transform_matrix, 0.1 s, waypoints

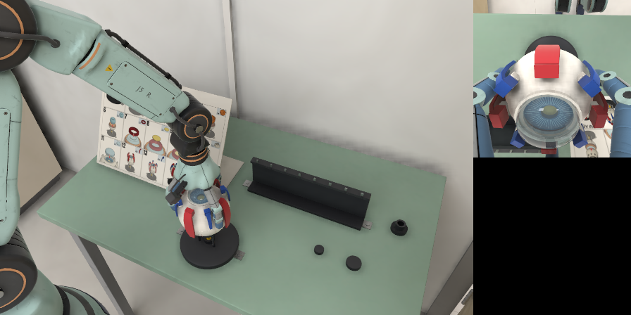R 333 -157 952, 0 0 -100, 49 87 0, 115, tips 0 -69 147, 55 31 147, -55 32 147. Base. Camera -121 -520 1646, 62 36 -70, 45 -89 -6
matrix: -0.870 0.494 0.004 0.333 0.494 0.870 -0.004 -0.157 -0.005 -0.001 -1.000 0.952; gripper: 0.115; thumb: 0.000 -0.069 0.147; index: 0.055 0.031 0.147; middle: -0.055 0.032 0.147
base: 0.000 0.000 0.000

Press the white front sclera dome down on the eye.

matrix: -0.866 0.501 -0.004 0.332 0.501 0.866 -0.002 -0.158 0.003 -0.004 -1.000 0.952; gripper: 0.100; thumb: 0.000 -0.058 0.148; index: 0.040 0.023 0.148; middle: -0.040 0.023 0.148
